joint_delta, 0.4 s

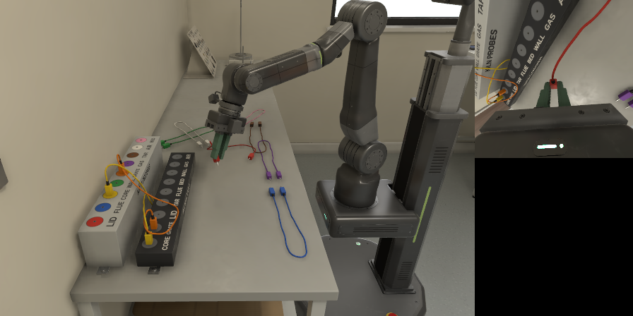R joints -24 19 84 7 57 69, 541 165 112, 28 23 -93, -69 -62 -36, 13. Torso joints 253. Base. Camera 494 1053 567, -1 -89 -46, -100 1 0

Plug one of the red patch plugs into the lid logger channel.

R401536483345446531487 B500500500
